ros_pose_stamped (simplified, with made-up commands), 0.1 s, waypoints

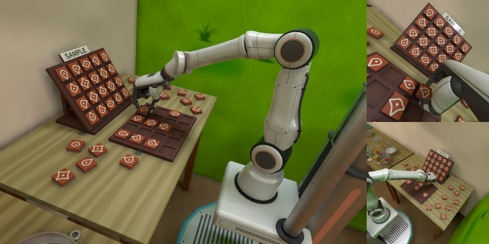R 620 -134 53, 7 -6 -100, 100 0 7, 26, tips 21 33 176, 21 98 178, 9 64 89, -14 60 80, -31 59 72. Base. Camera 229 711 602, 19 -82 -55, -94 -31 14
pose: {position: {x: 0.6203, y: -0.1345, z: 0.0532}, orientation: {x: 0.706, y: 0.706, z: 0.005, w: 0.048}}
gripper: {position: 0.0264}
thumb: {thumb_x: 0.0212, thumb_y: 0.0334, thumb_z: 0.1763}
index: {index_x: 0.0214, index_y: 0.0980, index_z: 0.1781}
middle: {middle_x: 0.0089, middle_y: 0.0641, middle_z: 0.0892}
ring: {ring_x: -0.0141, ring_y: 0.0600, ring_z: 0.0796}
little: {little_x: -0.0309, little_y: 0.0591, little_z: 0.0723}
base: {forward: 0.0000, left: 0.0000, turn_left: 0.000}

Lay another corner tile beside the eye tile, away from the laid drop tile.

pose: {position: {x: 0.6176, y: -0.1375, z: 0.0444}, orientation: {x: 0.706, y: 0.706, z: 0.005, w: 0.048}}
gripper: {position: 0.0111}
thumb: {thumb_x: 0.0222, thumb_y: 0.0465, thumb_z: 0.1735}
index: {index_x: 0.0225, index_y: 0.0842, index_z: 0.1752}
middle: {middle_x: 0.0089, middle_y: 0.0642, middle_z: 0.0892}
ring: {ring_x: -0.0143, ring_y: 0.0603, ring_z: 0.0793}
little: {little_x: -0.0304, little_y: 0.0591, little_z: 0.0723}
base: {forward: 0.0002, left: 0.0002, turn_left: -0.001}
